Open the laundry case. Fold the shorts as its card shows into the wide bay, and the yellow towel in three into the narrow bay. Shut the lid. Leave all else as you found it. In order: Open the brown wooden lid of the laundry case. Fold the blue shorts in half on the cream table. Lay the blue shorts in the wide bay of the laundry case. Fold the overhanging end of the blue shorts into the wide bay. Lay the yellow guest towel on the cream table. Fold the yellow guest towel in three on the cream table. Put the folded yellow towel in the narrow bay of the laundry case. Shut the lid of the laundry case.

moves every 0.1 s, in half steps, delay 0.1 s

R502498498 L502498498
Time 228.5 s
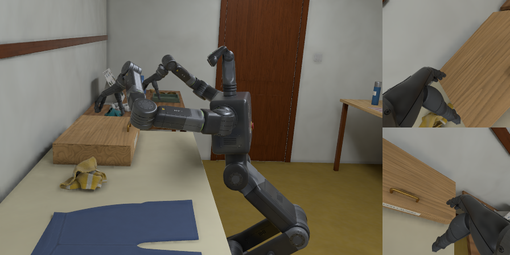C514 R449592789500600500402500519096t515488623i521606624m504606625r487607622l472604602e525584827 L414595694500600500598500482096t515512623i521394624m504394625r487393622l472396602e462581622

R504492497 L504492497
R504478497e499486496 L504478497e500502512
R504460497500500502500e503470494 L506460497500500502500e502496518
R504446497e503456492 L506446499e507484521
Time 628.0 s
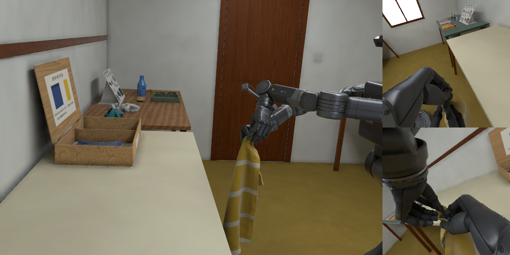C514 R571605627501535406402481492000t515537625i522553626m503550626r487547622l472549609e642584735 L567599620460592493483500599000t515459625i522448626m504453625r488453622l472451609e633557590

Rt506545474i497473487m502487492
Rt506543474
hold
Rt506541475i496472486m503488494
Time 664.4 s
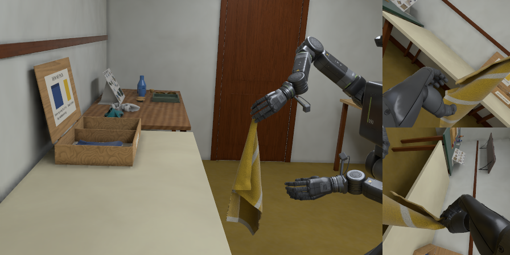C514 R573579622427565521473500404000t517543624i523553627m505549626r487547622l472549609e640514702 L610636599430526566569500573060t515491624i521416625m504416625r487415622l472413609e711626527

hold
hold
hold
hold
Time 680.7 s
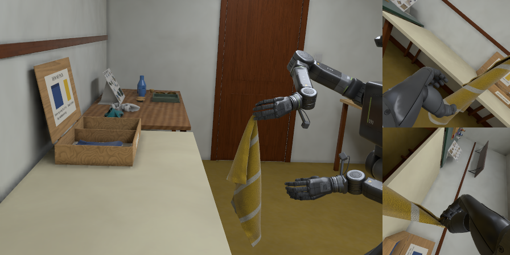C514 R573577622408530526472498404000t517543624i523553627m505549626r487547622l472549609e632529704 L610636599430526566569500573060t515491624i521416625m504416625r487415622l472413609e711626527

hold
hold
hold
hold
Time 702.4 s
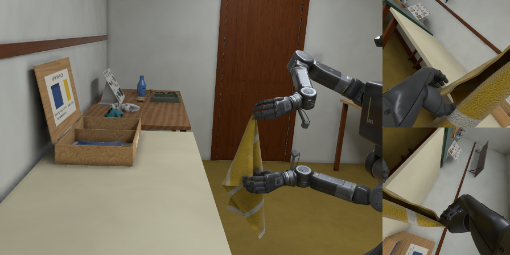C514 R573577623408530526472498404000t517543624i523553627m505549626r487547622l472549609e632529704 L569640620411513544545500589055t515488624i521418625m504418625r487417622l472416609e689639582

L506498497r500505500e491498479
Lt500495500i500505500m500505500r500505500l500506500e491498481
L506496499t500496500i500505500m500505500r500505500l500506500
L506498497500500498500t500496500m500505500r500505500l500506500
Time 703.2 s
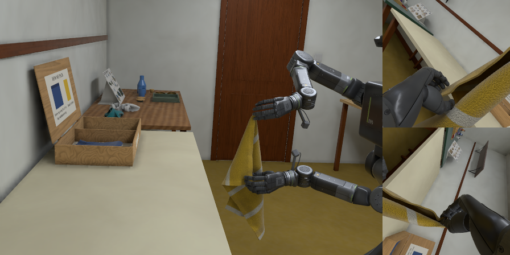C514 R573577623408530526472498404000t517543624i523553627m505549626r487547622l472549609e632529704 L570640619411514544545500589033t515478624i521430625m504430625r488430622l472431609e688639578

Lt500496500i500504500m500504500r500505500l501505500
Lt500496500i500504500m500504500r500505500l500505500
Lt500496500i500504500m500504500r500505500l500505500
Lt500495500i500504500m500505500r500505500l500505500
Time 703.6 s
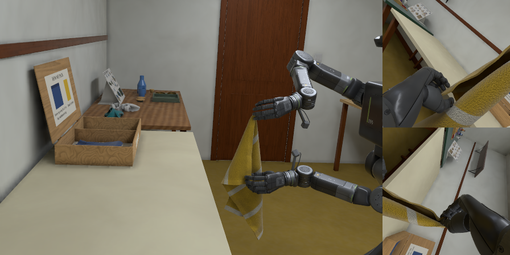C514 R573577623408530526472498404000t517543624i523553627m505549626r487547622l472549609e632529704 L570640619411514544545500589023t515473624i521435625m504435625r488436622l472437609e688639578

Lt500495500i500504500r500505500l500505500
Lt500495500i500504500m500505500r500505500l500505500
Lt500495500i500504500m500505500r500506500l500505500
Lt500495500i500504500m500505500r500506500l500505500
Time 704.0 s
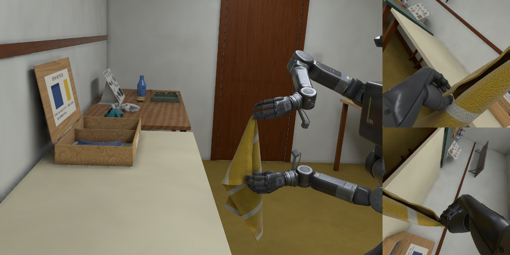C514 R573577623408530526472498404000t517543624i523553627m505549626r487547622l472549609e632529704 L570640619411514544545500589012t515467624i521439625m504441625r488443622l472443609e688639578

Lt500495500i500505500m500505500r500506500l500505500
Lt500495500i500505500m500505500r500506500l500505500
Lt500495500i500505500m500505500r500506500l500505500
Lt500495500i500505500m500505500
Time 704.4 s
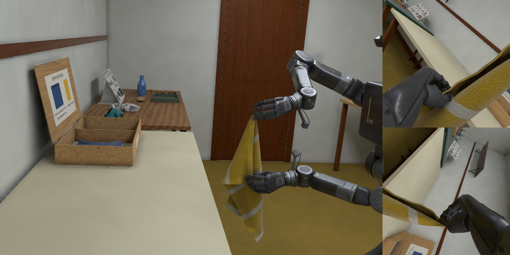C514 R573577623408530526472498404000t517543624i523553627m505549626r487547622l472549609e632529704 L570640619411514544545500589002t515462625i521444626m504447625r487450622l472450609e688639578

Lt500494500i500506500m500505500
Lt500492499i500507499m500506499
Lt500495499i500507498m500503499
Lt502478492i499513495m501507496
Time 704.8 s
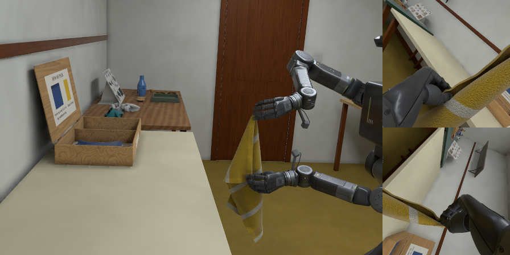C514 R573577623408530526472498404000t517543624i523553627m505549626r487547622l472549609e632529704 L570640619411514544545500589000t515463626i522446627m504449627r487453622l472451609e688639578

Lt504462482i498521491m501511494
Lt507452472i497527486m501515491
Lm501514492
hold
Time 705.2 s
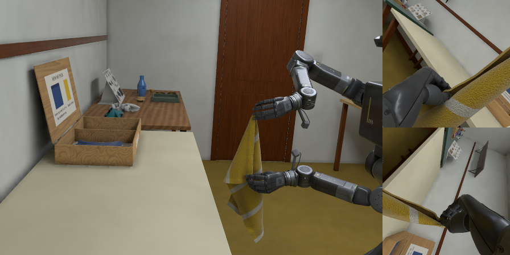C514 R573577623408530526472498404000t517543624i523553627m505549626r487547622l472549609e632529704 L570640619411514544545500589000t514461625i521446627m505449626r487453622l472451609e688639578

Lt507454473
hold
hold
hold
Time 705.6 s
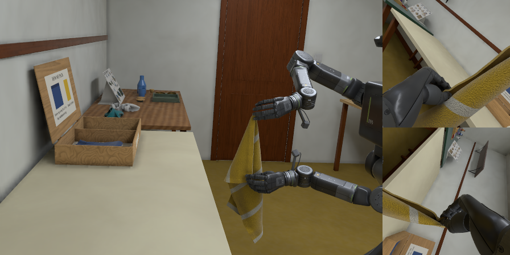C514 R573577623408530526472498404000t517543624i523553627m505549626r487547622l472549609e632529704 L570640619411514544545500589000t514460625i521446627m505449626r487453622l472451609e688639578

hold
hold
hold
hold
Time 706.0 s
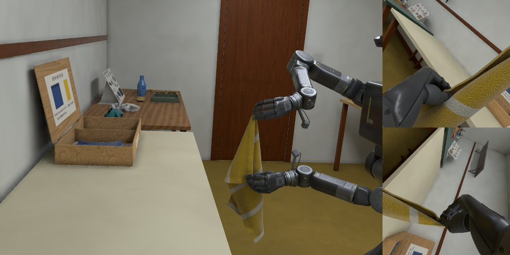C514 R573577623408530526472498404000t517543624i523553627m505549626r487547622l472549609e632529704 L570640619411514544545500589000t514460625i521446627m505449626r487453622l472451609e688639578

hold
hold
hold
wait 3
R499498504493504495500 L505496489494504497500
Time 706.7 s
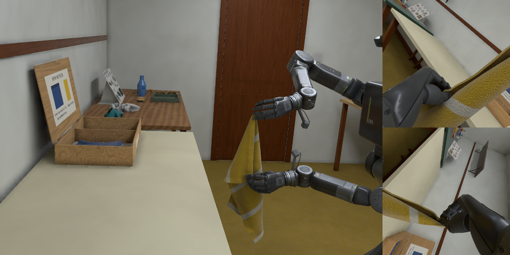C514 R573577623408530526472498404000t517543624i523553627m505549626r487547622l472549609e632529704 L570640619411514544545500589000t514460625i521446627m505449626r487453622l472451609e688639578

R493498509485508492500 L509492481487508494500
R490498513483510490500 L511492476485508492500
R490500513482510488500 L509492477483508490500
R489500512482510488500 L509492477483508490500
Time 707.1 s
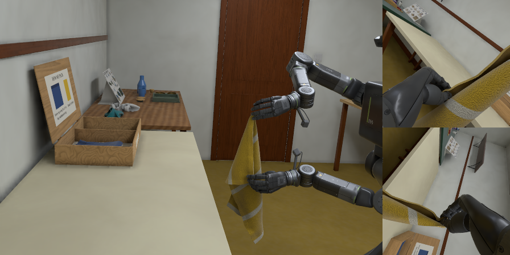C514 R571578625412538528466491406000t517543624i523553627m505549626r487547622l472549609e631531707 L572639616414522547549505587000t514460625i521446627m505449626r487453622l472451609e690639572

R489500512480510489500 L509490477483508492500
R491502511483508490500 L509490477483506492500
R494502513483508490500 L507488477483508492500e492490457
R494502513483510490500 L507488479485508492500e490488455
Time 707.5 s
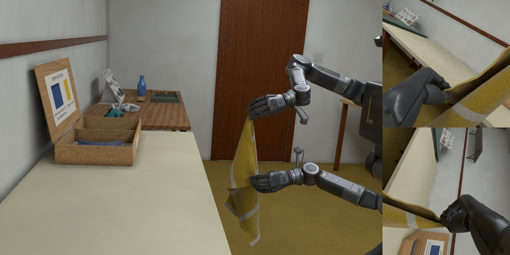C514 R568579627417549528459482410000t517543624i523553627m505549626r487547622l472549609e631534710 L574638611419533548554513583000t514460625i521446627m505449626r487453622l472451609e689638564

R492502513480510489500 L507488479485508492500
R491504511482510488500 L507488477483508492500
R492504513483510490500e501506510 L505486477483508492500
R494504513483510490500 L505488479483508490500
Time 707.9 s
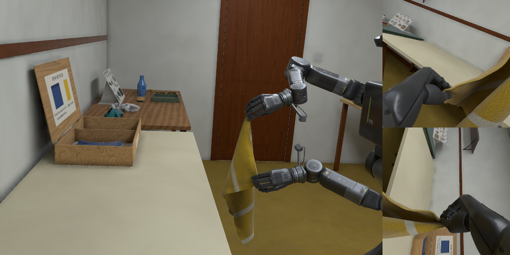C514 R566580630424559526451475417000t517543624i523553627m505549626r487547622l472549609e631537712 L575637607424544548560519578000t514460625i521446627m505449626r487453622l472451609e687635555

R494504513482510488500 L505486479483508490500
R495506511482510488500 L505484479483508492500
R495508511482510488500 L503484479485508492500
R496508513483510490500 L503484479485508492500
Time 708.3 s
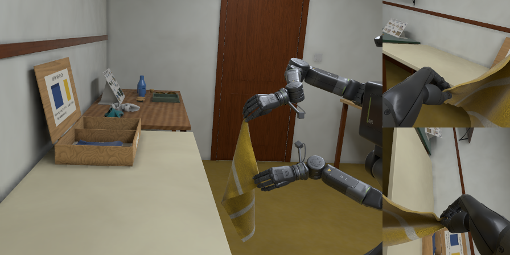C514 R565583632431569523443469424000t517543624i523553627m505549626r487547622l472549609e631539715 L576635602429554546565524572000t514460625i521446627m505449626r487453622l472451609e685632548

R494506513483510490500 L503484479483508490500
R496508513482510488500 L504484481483510490500
R496508513480510489500 L502484482483510492500
R496510513480510489500 L502484482483508492500
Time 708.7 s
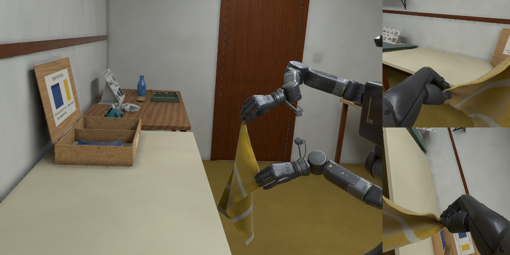C514 R564585634438577519435464433000t517543624i523553627m505549626r487547622l472549609e631542717 L576632598436564543571527565000t514460625i521446627m505449626r487453622l472451609e682627541

R498512512483510490500 L502484482485508492500e480470468
R497510510483510490500 L502480482485508492500
R497510510482510488500 L502480482483508490500
R499510510482508488500 L500482484483510490500
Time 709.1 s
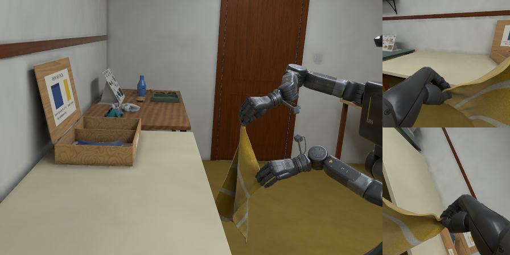C514 R563588636446583512428462442000t517543624i523553627m505549626r487547622l472549609e631546720 L576629594443572539576530557000t514460625i521446626m505449626r487453622l472451609e678621535

R499510510482508488500e503506510 L498480484485510492500
R499512510482510488500 L500482484485508492500
R499512510482510488500 L500480486485508492500
R499514510482510488500 L498480486483510490500
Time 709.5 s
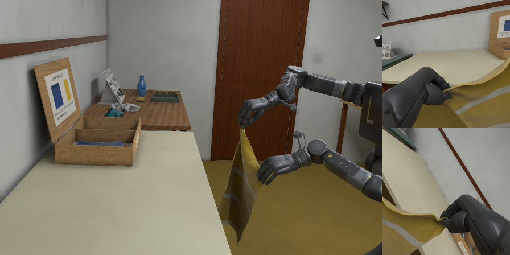C514 R563591638454589505421462452000t516543624i523553627m505549626r487547622l472549609e632548722 L576626590450580533582531549000t514460625i521446626m505449626r487453622l472451609e674616531

R501514508483510490500 L496480486483510490500
R501514508483510490500 L496480486485508492500
R501514508482510488500 L498480486485508492500
R501514508482510488500 L498478486485510492500
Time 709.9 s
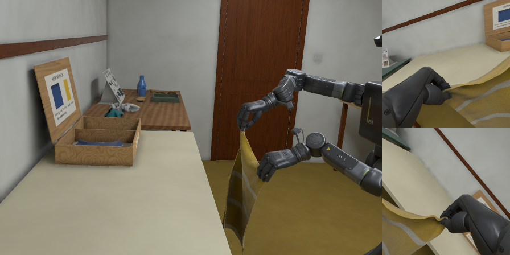C514 R563595639461592496415463463000t516543624i523553627m505549626r487547622l472549609e632552724 L576623587457586527586531540000t514460625i521446626m505449626r487453622l472451609e670610528

R503516508482510488500 L496478488483510490500
R503514506482508488500 L494478489483508490500
R503516506484508488500 L495480491485508492500
R505516505482510488500 L495478491485510492500
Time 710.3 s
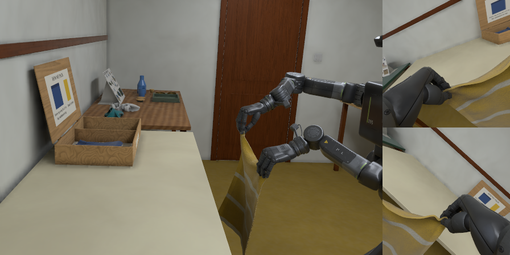C514 R563598640469594487410467473000t516543624i523553627m505549626r487547622l472549609e633556726 L575619584465592519591529531000t514460625i521446626m505449626r487453622l472451609e666604527

R505516505482510488500 L495478491485510492500
R506516503482510488500 L493478491485510492500
R506516503482510488500e503512506 L493480493485508490500
R506516503482510488500e503512506 L493478493485508490500
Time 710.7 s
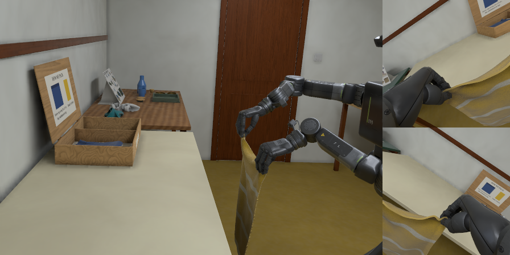C514 R564602640476594477405472483000t516543624i523553627m505548626r487547622l472549609e634559728 L573616582471595511594526521000t514460625i521446626m505449626r487453622l472451609e662599527

R504516503482510488500e503514508 L493478495483510490500e476468503
R506518501482510488500 L491478495483510492500e478468503
R508516501482508488500 L491478495485510492500
R508518501482508488500 L491480495485508490500
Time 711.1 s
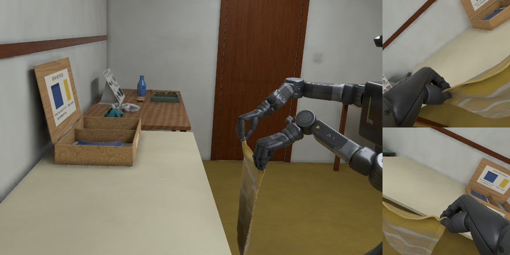C514 R565606640482592466403479493000t516543624i523553627m505548626r487547622l472549609e635562729 L571612580478598501597521512000t514460625i521446626m505449626r487453622l472451609e657593527

R508516499485508490500 L494480497487508492500
R504508499489506493500 L496486499491506495500
hold
hold
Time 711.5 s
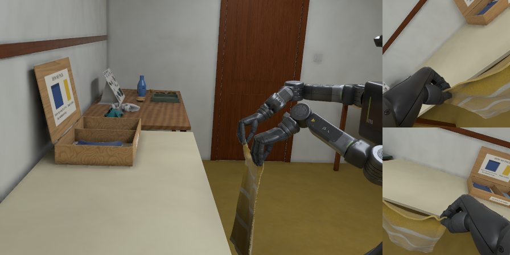C514 R566609640486590458401485500000t516543624i523553627m505548626r487547622l472549609e635565730 L570609579483598494598517506000t514460625i521446626m505449626r487453622l472451609e655590529

hold
hold
hold
hold
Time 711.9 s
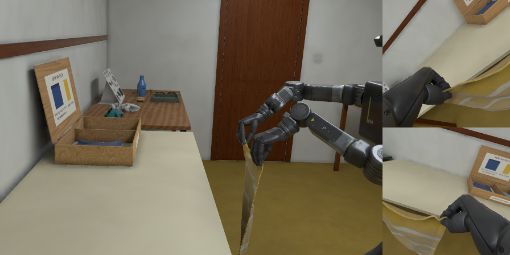C514 R566609640486590458401485500000t516543624i523553627m505548626r487547622l472549609e635565730 L570609579483598494598517506000t514460625i521446626m505449626r487453622l472451609e655590529

hold
hold
hold
hold
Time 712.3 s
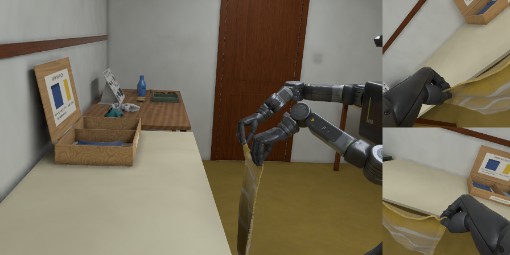C514 R566609640486590458401485500000t516543624i523553627m505548626r487547622l472549609e635565730 L570609579483598494598517506000t514460625i521446626m505449626r487453622l472451609e655590529

hold
hold
hold
hold
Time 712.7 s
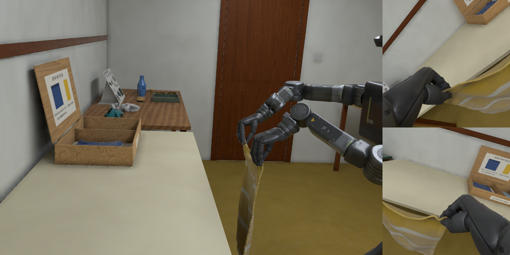C514 R566609640486590458401485500000t516543624i523553627m505548626r487547622l472549609e635565730 L570609579483598494598517506000t514460625i521446626m505449626r487453622l472451609e655590529

hold
hold
hold
hold
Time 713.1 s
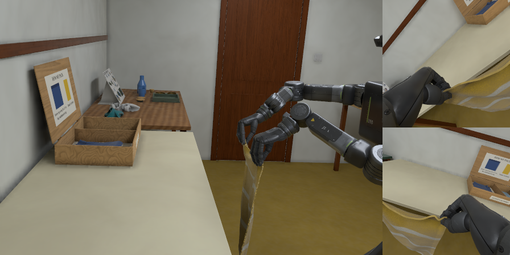C514 R566609640486590458401485500000t516543624i523553627m505548626r487547622l472549609e635565730 L570609579483598494598517506000t514460625i521446626m505449626r487453622l472451609e655590529

hold
hold
hold
hold
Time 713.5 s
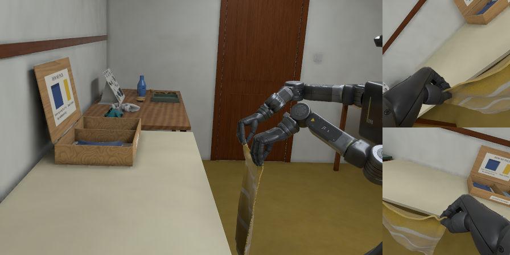C514 R566609640486590458401485500000t516543624i523553627m505548626r487547622l472549609e635565730 L570609579483598494598517506000t514460625i521446626m505449626r487453622l472451609e655590529

hold
hold
hold
hold
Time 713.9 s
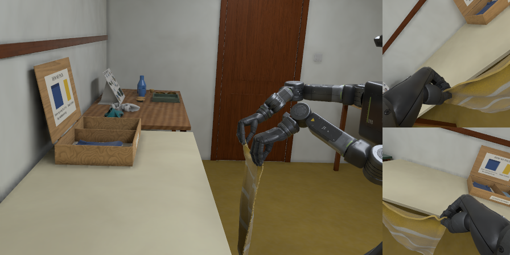C514 R566609640486590458401485500000t516543624i523553627m505548626r487547622l472549609e635565730 L570609579483598494598517506000t514460625i521446626m505449626r487453622l472451609e655590529

hold
hold
hold
hold
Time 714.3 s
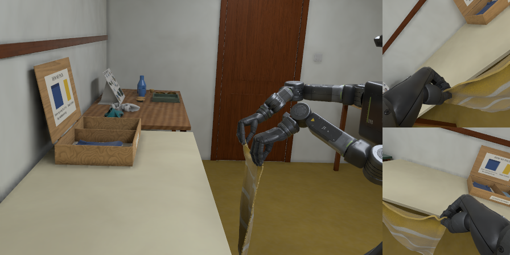C514 R566609640486590458401485500000t516543624i523553627m505548626r487547622l472549609e635565730 L570609579483598494598517506000t514460625i521446626m505449626r487453622l472451609e655590529

hold
hold
hold
hold
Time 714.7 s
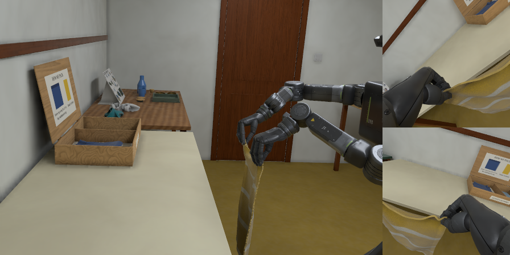C514 R566609640486590458401485500000t516543624i523553627m505548626r487547622l472549609e635565730 L570609579483598494598517506000t514460625i521446626m505449626r487453622l472451609e655590529

hold
hold
hold
hold
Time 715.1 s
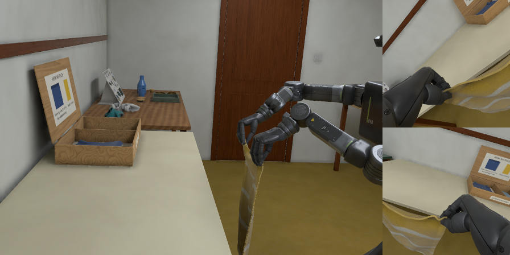C514 R566609640486590458401485500000t516543624i523553627m505548626r487547622l472549609e635565730 L570609579483598494598517506000t514460625i521446626m505449626r487453622l472451609e655590529

hold
hold
B502500500
B507500500
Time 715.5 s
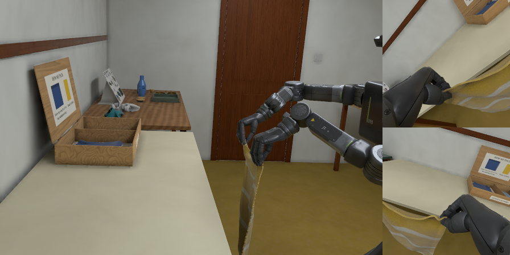C514 R566609640486590458401485500000t516543624i523553627m505548626r487547622l472549609e635565730 L570609579483598494598517506000t514460625i521446626m505449626r487453622l472451609e654590529

B515500500
B523500500
B531500500
B538500500
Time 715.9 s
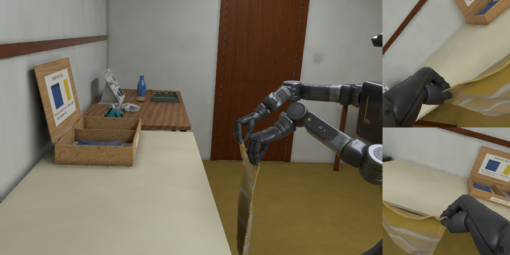C514 R559609640486590458401484500000t516543624i523553627m505548626r487547622l472549609e626565729 L563609579483598494598518506000t514460625i521446626m505449626r487453622l472451609e645590528

B543500500
B549500500
R502498500 B553500500
B556500500
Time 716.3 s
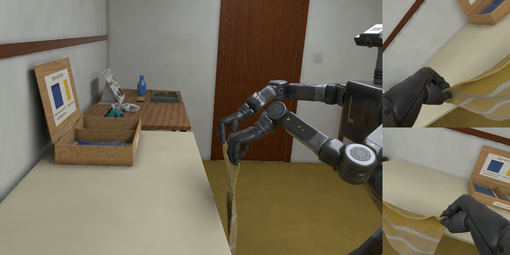C514 R539609638486590458401485500000t516543624i523553627m505548626r487547622l472549609e606565728 L543609577483598494598517506000t514460625i521446626m505449626r487453622l472451609e625590526

B559500500
B561500500
B561500500
B559500500
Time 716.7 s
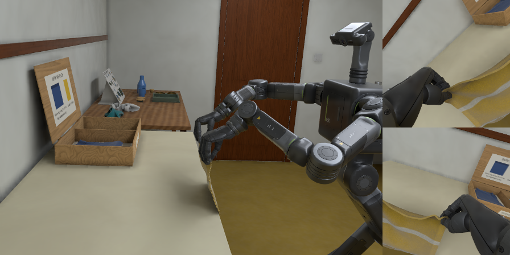C514 R513609636486590458401485500000t516543624i523553627m505548626r487547622l472549609e580565726 L518609575483598494598517506000t514460625i521447626m505449626r487453622l472451609e599590525

B557500500
B555500500
B552500500
B547500500
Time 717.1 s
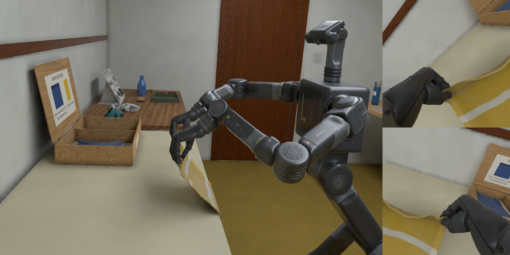C514 R489609634486590458401485500000t516543624i523553627m505548626r487547622l472549609e556565724 L494609573483598494598517506000t514460625i521447626m505449626r487453622l472451609e576590523

B541500500
B534500500
B526500500
B519500500
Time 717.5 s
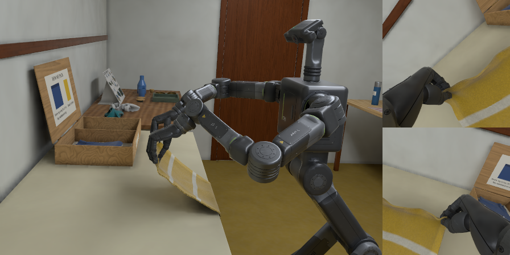C514 R472609633486590458401485500000t516543624i523553627m505548626r487547622l472549609e541565723 L476609572483598494598517506000t514460625i521447626m505449626r487453622l472451609e560590521

B511500500
hold
hold
hold
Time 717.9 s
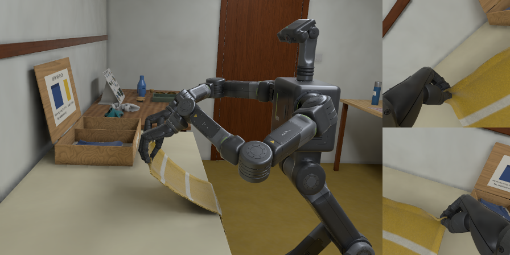C514 R469609633486590458401485500000t516543624i523553627m505548626r487547622l472549609e538565723 L473609572483598494598517506000t514460625i521447626m505449626r487453622l472451609e558590521

hold
hold
hold
hold
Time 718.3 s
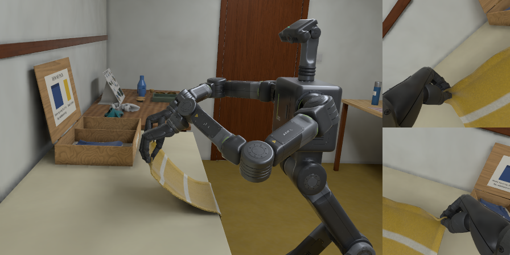C514 R469609633486590458401485500000t516543624i523553627m505548626r487547622l472549609e538565723 L473609572483598494598517506000t514460625i521447626m505449626r487453622l472451609e558590521

hold
hold
hold
hold
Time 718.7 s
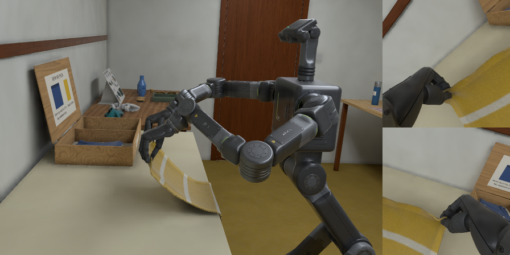C514 R469609633486590458401485500000t516543624i523553627m505548626r487547622l472549609e538565723 L473609572483598494598517506000t514460625i521447626m505449626r487453622l472451609e557590521

hold
R490510501 L490510499
R478522501 L477522497
R472530500 L471528498
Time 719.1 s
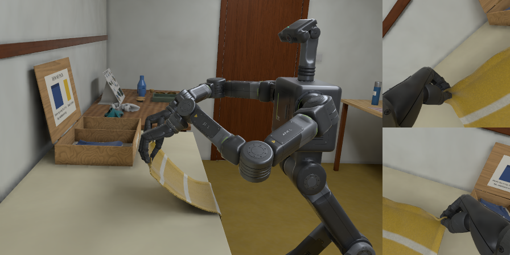C514 R467610633486590458401485500000t516543624i523553627m505548626r487547622l472549609e538566722 L471611572483598494598517506000t514460625i521447626m505449626r487453622l472451609e557591522

R472528500 L471528498
R472526502 L473528498502500502500
R472526502 L473526496
R472528502 L473526498
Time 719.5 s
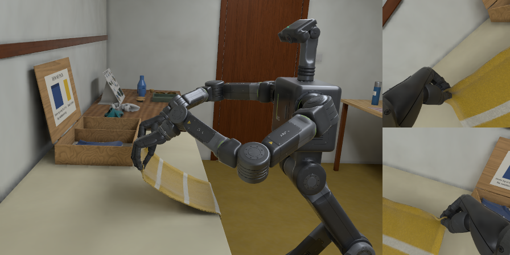C514 R461617633486590458401485499000t516543624i523553627m505548626r487547622l472549609e536569718 L465617571483598495598517506000t514460625i521447626m505449626r487453622l472451609e556593525

R472528502500502502500 L473528498
R472528500 L473528498500500500500
R471528498500500500500 L471528498500500498500
R472526500e488504473 L471526498
